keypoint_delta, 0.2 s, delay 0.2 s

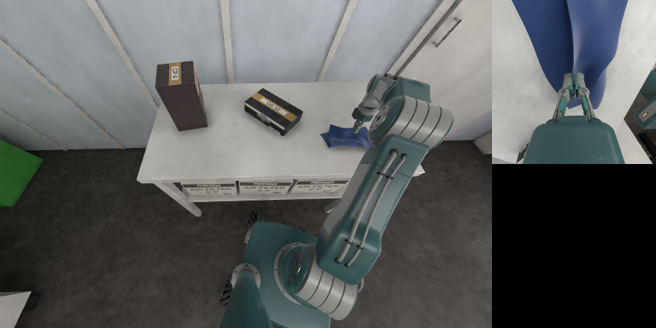R 487 575 490, 7 99 -15, 0 -15 -99, 2. Base. Camera 625, 0 88 48, 100 0 0

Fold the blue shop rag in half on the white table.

R522498472473500525479506534 B500500500
